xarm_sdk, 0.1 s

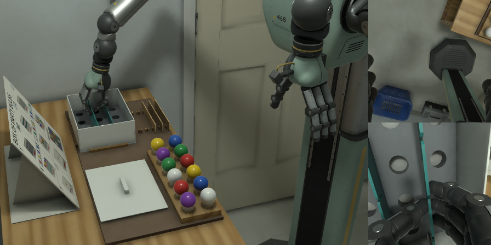R 513 -565 98, 27 -7 -96, 93 -25 28, 0, tips 0 -8 144, 23 6 146, 0 7 146, -23 7 146. L 396 295 446, 0 0 -100, 0 -100 0, 126, tips 0 76 145, 23 -74 147, 0 -74 147, -23 -74 147. Base. Camera 1145 987 1014, -47 -72 -51, -84 55 0
right.set_servo_cartesian([513.3, -564.9, 97.7, 164.0, -0.1, 74.7])
right.set_gripper_position(0)
right.move_thumb(0.0, -8.3, 144.2)
right.move_index(23.0, 6.2, 146.0)
right.move_middle(0.0, 6.5, 146.1)
right.move_ring(-23.0, 7.1, 145.7)
left.set_servo_cartesian([396.4, 295.1, 446.3, -179.7, 0.2, 0.1])
left.set_gripper_position(850)
left.move_thumb(0.0, 75.7, 144.9)
left.move_index(23.0, -74.0, 146.6)
left.move_middle(0.0, -74.0, 146.6)
left.move_ring(-23.0, -74.0, 146.6)
base.move(0.0, 0.0, 0.0)

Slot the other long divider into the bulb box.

right.set_servo_cartesian([518.3, -564.9, 96.9, 168.0, -0.1, 74.7])
right.move_thumb(0.0, 12.5, 132.4)
right.move_index(23.0, -4.7, 141.0)
right.move_middle(0.0, -4.2, 141.8)
right.move_ring(-23.0, -2.8, 141.5)
left.set_servo_cartesian([396.5, 294.6, 446.6, -179.7, 0.2, 0.1])
